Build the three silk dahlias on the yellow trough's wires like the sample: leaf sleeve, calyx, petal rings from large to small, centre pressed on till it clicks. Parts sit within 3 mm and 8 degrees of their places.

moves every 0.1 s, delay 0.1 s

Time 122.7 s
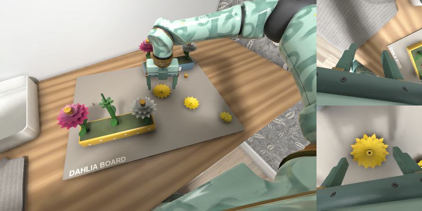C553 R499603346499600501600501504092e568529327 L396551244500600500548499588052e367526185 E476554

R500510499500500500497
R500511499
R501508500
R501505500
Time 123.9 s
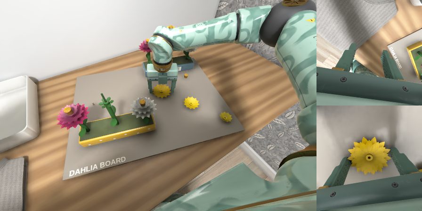C553 R499608346499600500600501504083e567532327 L396551244501600500548499588052e367526185 E476554

hold
R500498499
R498489497
R494478494
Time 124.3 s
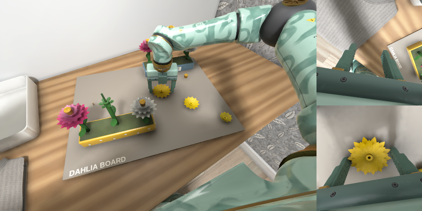C553 R498604346499600501600501504083e567531327 L396551244500600500548499588052e367526185 E476554

R486467486
R479460479
R476457476
R476456474
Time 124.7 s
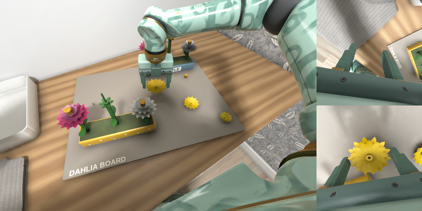C553 R491590338499600501600501504083e562523327 L396551244500600500548499588052e367525185 E476554

R476456473
R477457472
R478457472
R478458470
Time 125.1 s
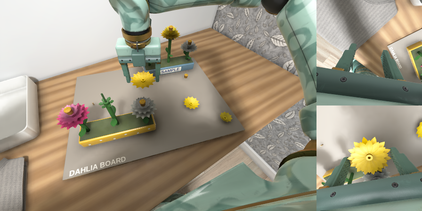C553 R479568324500600501600500504083e554512325 L396551244500600500548499588052e367525185 E476554

R477461467
R476465465
R472474462
R470485461
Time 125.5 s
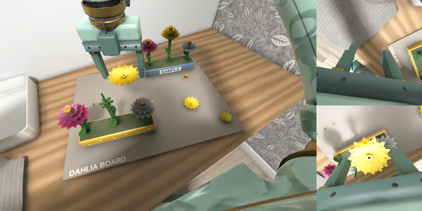C553 R468555309500600500600500504083e542503320 L396551244500600500548499588052e367525185 E476554

R474497468
R480506478
R490507489
hold
